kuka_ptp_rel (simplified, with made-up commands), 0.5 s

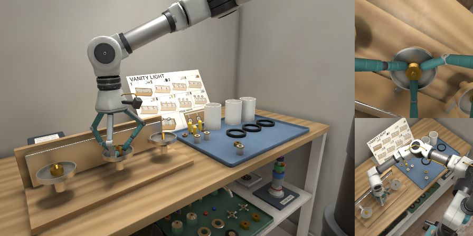R joints 81 8 -111 65 -89 66 160, 543 67 78, 0 0 -100, 19 98 0, 26, tips 0 -19 167, 17 10 166, -17 10 167. Torso joints 515. Base. Camera 36 349 369, 66 -69 -30, -73 -68 -3

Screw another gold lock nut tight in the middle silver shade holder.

PTP_REL {A1 -0.39, A2 0.26, A3 0.85, A4 -0.06, A5 -0.42, A6 0.42, A7 -55.59}
GRIP(35.2)
SET_thumb({thumb_x 0.0, thumb_y -5.2, thumb_z 0.1})
SET_index({index_x 2.7, index_y 1.4, index_z 1.1})
SET_middle({middle_x -2.7, middle_y 0.8, middle_z 0.9})
